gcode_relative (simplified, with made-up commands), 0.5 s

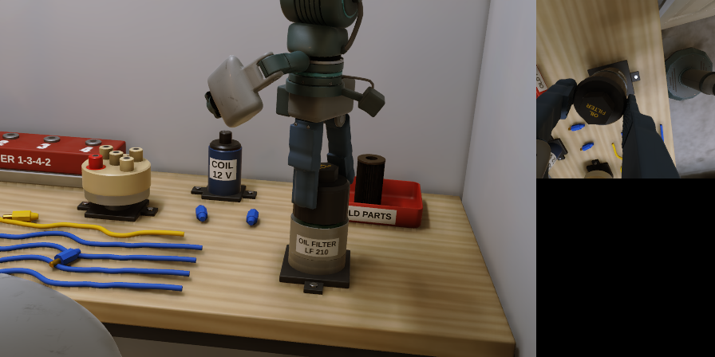R 567 -232 115, 0 1 -100, -86 51 1, 71. Camera -271 -270 429, 94 10 -33, 12 -99 4

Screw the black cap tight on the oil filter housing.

G91 G1 X21.4 Y15.4 Z-0.2 A-0.5 B0.0 C-43.2 S60.9
